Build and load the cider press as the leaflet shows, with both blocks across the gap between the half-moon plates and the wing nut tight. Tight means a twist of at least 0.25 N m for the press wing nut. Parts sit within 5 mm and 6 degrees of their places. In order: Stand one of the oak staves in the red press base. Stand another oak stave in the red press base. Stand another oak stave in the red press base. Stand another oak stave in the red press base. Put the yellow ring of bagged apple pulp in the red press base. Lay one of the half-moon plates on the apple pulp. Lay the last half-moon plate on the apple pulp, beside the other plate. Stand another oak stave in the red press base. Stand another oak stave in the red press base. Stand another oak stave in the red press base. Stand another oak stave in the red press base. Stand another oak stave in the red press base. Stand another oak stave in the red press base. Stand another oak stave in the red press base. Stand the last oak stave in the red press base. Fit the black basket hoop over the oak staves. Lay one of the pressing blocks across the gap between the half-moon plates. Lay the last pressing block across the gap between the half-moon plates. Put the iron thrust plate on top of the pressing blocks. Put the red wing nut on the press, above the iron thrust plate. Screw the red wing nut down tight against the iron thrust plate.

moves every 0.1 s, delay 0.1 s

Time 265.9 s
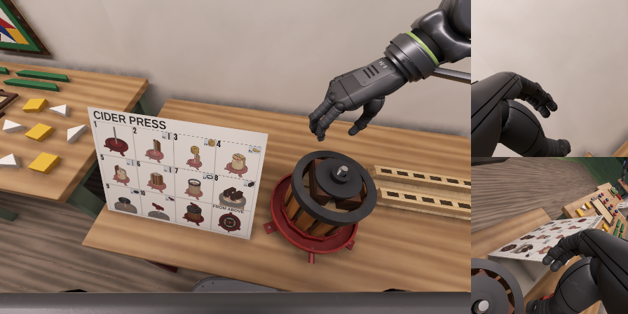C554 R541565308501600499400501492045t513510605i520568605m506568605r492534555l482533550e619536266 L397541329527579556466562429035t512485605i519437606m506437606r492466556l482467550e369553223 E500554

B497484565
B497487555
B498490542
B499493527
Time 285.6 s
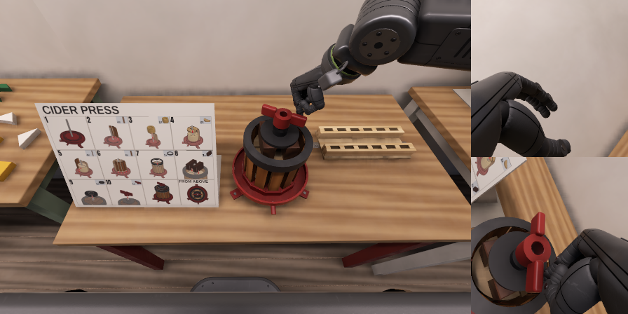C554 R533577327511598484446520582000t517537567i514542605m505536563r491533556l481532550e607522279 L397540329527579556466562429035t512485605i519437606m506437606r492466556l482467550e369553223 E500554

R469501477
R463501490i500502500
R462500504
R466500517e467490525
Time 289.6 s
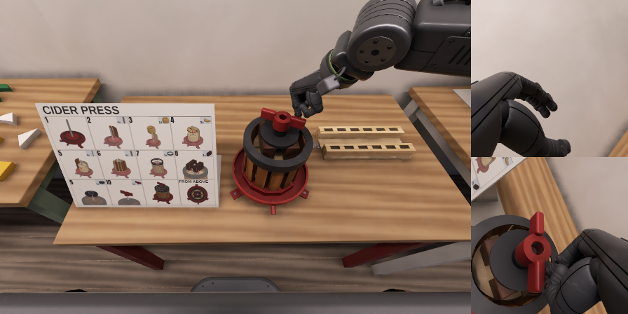C554 R533579326511598484446520582000t517537567i514545606m505536563r491533556l481532550e607524279 L397541329527579556466562429035t512485605i519437606m506437606r492466556l482467550e369553223 E500554

R469500477i500500499e482486512
R463500489499500500500
R462500503
R466501516
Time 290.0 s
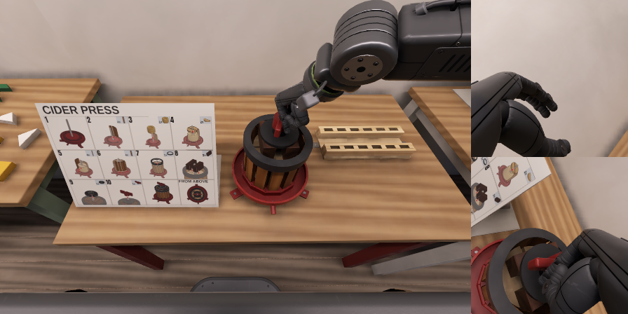C554 R521579323512598483446521582000t517537567i514540605m505536563r491533556l481532550e600519285 L397540329527579556466562429035t512485605i519437606m506437606r492466556l482467550e369553223 E500554

R476501527
R487501534i499505501
R501501537i499506501
R514500535i499506501e498506505
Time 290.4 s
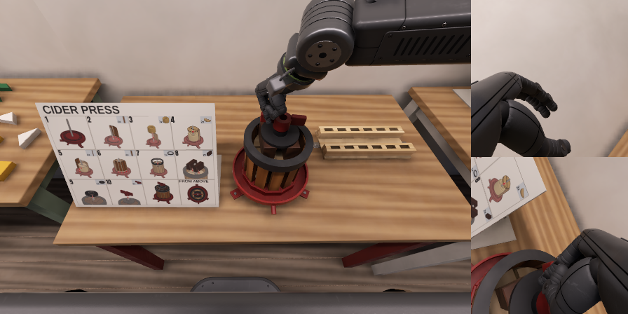C554 R517579332512598482446521582000t517537567i514540605m505536563r491533556l481532550e593520291 L397541329527579556466562429035t512485605i519437606m506437606r492466556l482467550e369553223 E500554

R526500527i499506501
R535500517i499506501
R539500503i499506501
R539500491
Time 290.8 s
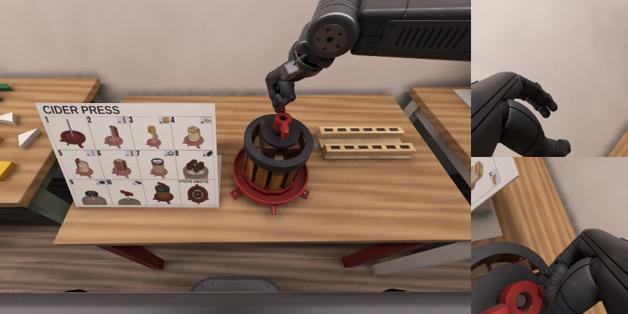C554 R526580339511598482446521582000t517537567i514543605m505536563r491533556l481532550e598523289 L397541329527579556466562429035t512485605i519437606m506437606r492466556l482467550e370553223 E500554

R532500477
R524500469i499503500
R514500470
R507500478e509499488
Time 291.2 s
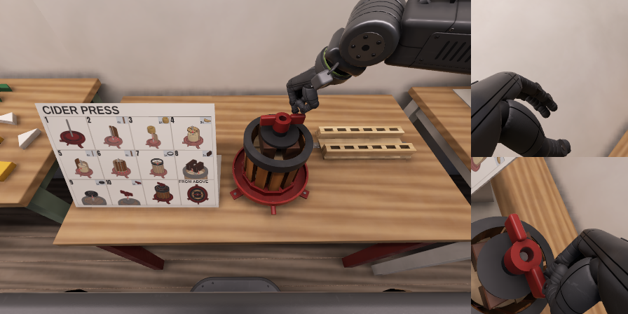C554 R535580332511598483446520582000t517537567i514545606m505536563r491533556l481532550e607525281 L397541329527579556466562429035t512485605i519437606m506437606r492466556l482467550e369553223 E500554

R502500487i500501500
hold
Ri500501499
Ri500501500
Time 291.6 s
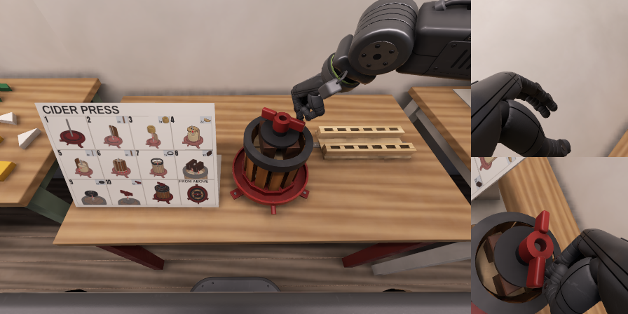C554 R535580329512598483446521582000t517537567i514543605m505536563r491533556l481532550e608524279 L397540329527579556466562429035t512485605i519437606m506437606r492466556l482467550e369553223 E500554

hold
hold
R500500498
R498500497i499502500
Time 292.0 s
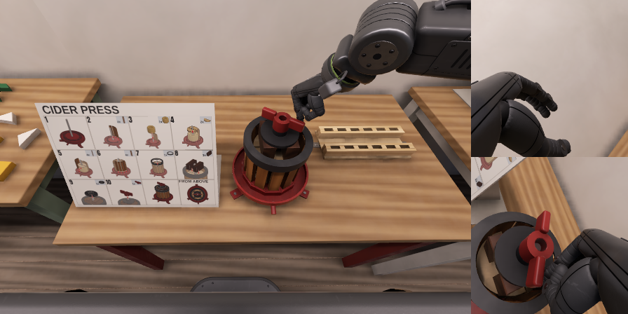C554 R535580329512598483446521582000t517537567i514542605m505536563r491533556l481532550e607524279 L397540329527579556466562429035t512485605i519437606m506437606r492466556l482467550e369553223 E500554

R497501495
R497500493
R497500492
R497500492
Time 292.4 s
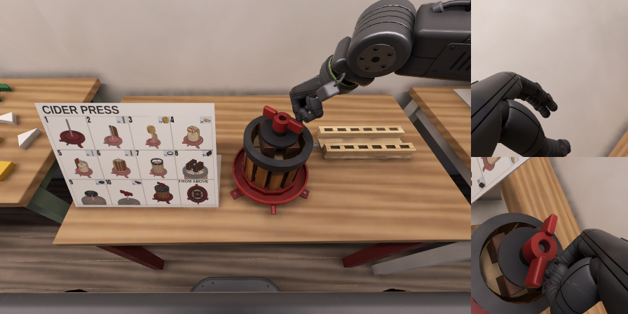C554 R534580327512598483446521582000t517537567i514541605m505536563r491533556l481532550e607524279 L397540329527579556466562429035t512485605i519437606m506437606r492466556l482467550e369553223 E500554

R497500493i499504500
R497500493
R497500493
R496500493i499504500
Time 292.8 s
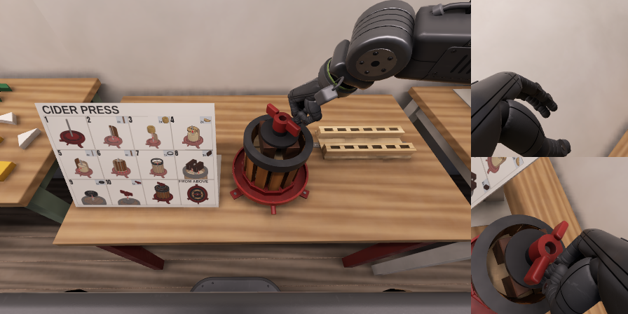C554 R532580325512598483446521582000t517537567i514542605m505536563r491533556l481532550e607524279 L397540329527579556466562429035t512485605i519437606m506437606r492466556l482467550e369553223 E500554

R495500493
R494500493i499503500
R494500493
R494500493
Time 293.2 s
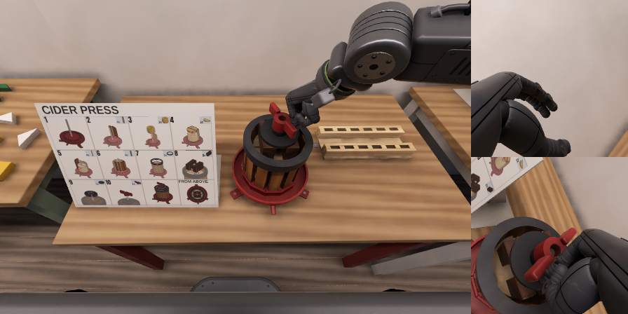C554 R531580324511598483446521582000t517537567i514543605m505536563r491533556l481532550e606523280 L397540329526579556466562429035t512485605i519437606m506437606r492466556l482467550e369553223 E500554

R493500493
R491500493
R500499498
hold
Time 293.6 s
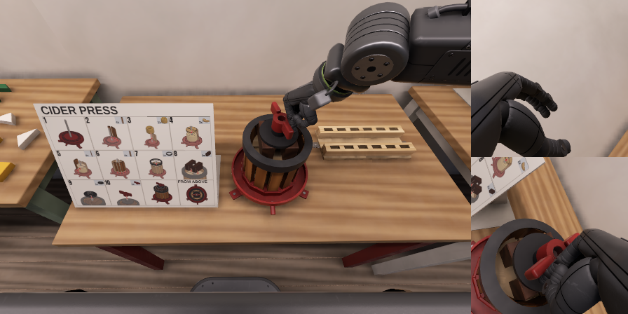C554 R530580323511598483447521582000t517537567i514543605m505536563r491533556l481532550e605523280 L397540329526579556466562429035t512485605i519437606m506437606r492466556l482467550e368553222 E500554

hold
hold
Ri500502500
R500500498i500502500
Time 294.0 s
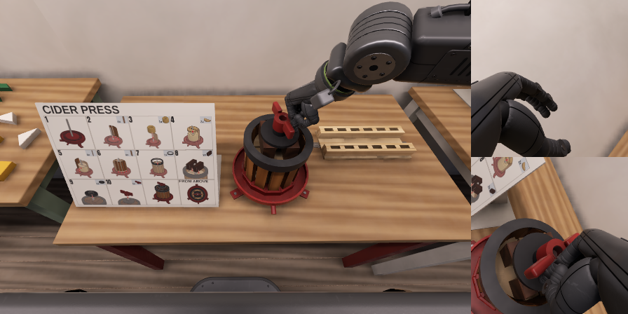C554 R531580323511598483446521582000t517537567i514542605m505536563r491533556l481532550e606524280 L397540329527579556466562429035t512485605i519437606m506437606r492466556l482467550e369553223 E500554

R501496498
R503487501
R508476503502500500500i499503500
R515467505504500502500i499502500
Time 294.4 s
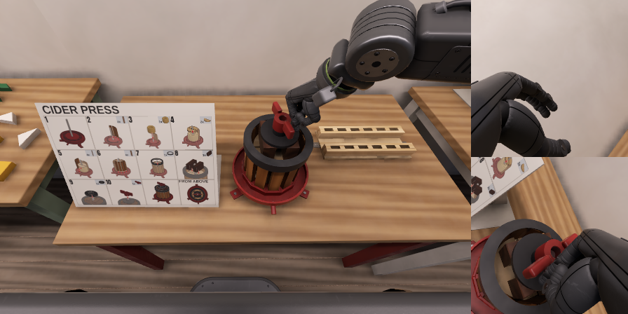C554 R532577324512598483446520582000t517537567i514541605m505536563r491533556l481532550e607523279 L397540329527579556466562429035t512485605i519437606m506437606r492466556l482467550e369553223 E500554

R528461505508501505500i500499500
R544457504514503509500i500501500
R559456503519504512500i500501500
R570458501523505514500i500499500
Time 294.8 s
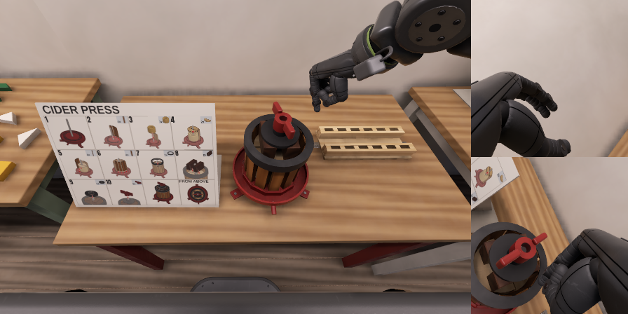C554 R543563326503600496447505585000t517537567i514541605m505536563r491533556l481532550e617528266 L397541329527579556466562429035t512485605i519437606m506437606r492466556l482467550e369553223 E500554

R576462501525505515500i500498500
R578466500526505515500
R579469500526505514500i500499500
R580471500527505513500i500501500
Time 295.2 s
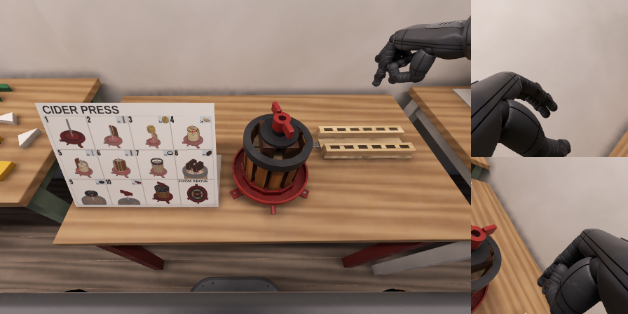C554 R567551328486596525454471584000t517537567i515539604m505536563r491533556l481532550e627545243 L397540329527579556466562429035t512485605i519437606m506437606r492466556l482467550e369553223 E500554

R578474499526505513500e501549451
R573477499524505512500e497542464
R562481499519504509500i500499500
R547486500513503506500
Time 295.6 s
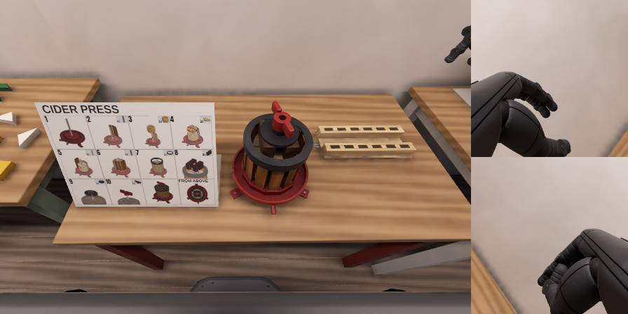C554 R591543329475583551464444574000t517537567i515540604m505536563r491533556l481532550e626559229 L397540330527579556466562429035t512485605i519437606m506437606r492466556l482467550e369553224 E500554

R531491500507502503500i500499500
R517494500i500501500
hold
hold
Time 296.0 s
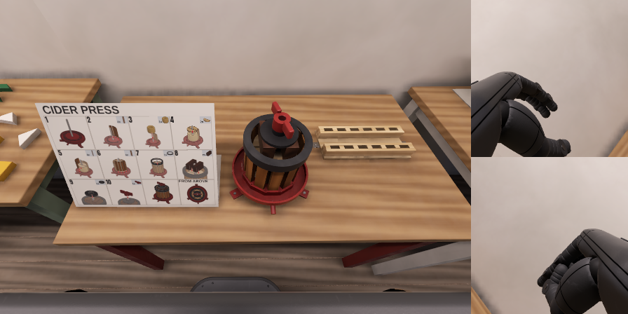C554 R599540329474579556466438571000t517537567i515539604m505536563r491533556l481532550e626562228 L397540330527579556466562429035t512485605i519437606m506437606r492466556l482467550e369553224 E500554

hold
Ri500501500
hold
Ri500501500
R499500499i500501500
hold
Ri500501500
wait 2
Rt500500501i499506502
Rt500500512i498516504m500501507r500499503
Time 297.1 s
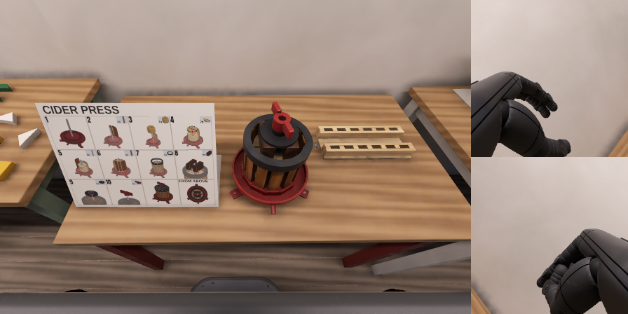C554 R599540329474579556466438571000t517537567i515539604m505536563r491533556l481532550e626561228 L397540330527579556466562429035t512485605i519437606m506437606r492466556l482467550e369553224 E500554

Rt498487531i499529505m499510527r500499517l500498510
Rt496463534i501538500m498535539r498519540l499507530
Rt496455521i503534497m499545531r498549542l496533539
Rt498468506i504523496m500539514r499551525l495552524
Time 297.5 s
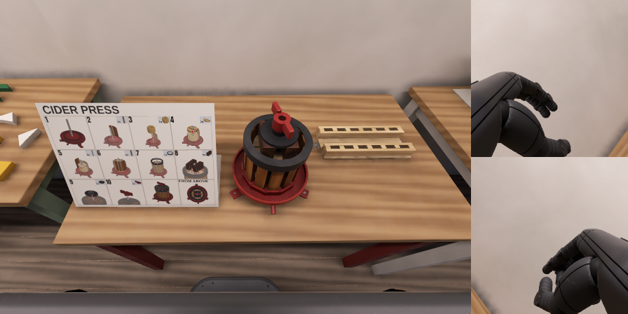C554 R599540329474579556466438571038t514515603i515573608m503557599r490541588l481533573e626561228 L397540330527579556466562429035t512485605i519437606m506437606r492466556l482467550e369553224 E500554

Rt499485499m500522502l497542506
Rt500494499m500510500r500514498l499523495
Rr500508499l500510496
Rm500502500
